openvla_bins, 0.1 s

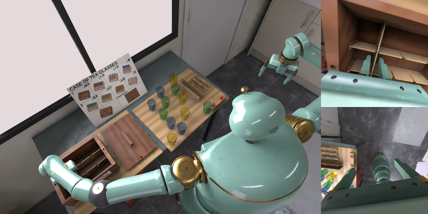R 565 -147 937, 4 51 86, 89 37 -27, 110. L -458 362 976, 4 52 85, 77 -56 31, 22. Base. Camera 1066, -5 -52 -85

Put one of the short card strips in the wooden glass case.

128 128 128 128 128 128 255 128 128 128 128 128 128 51 128 128 128
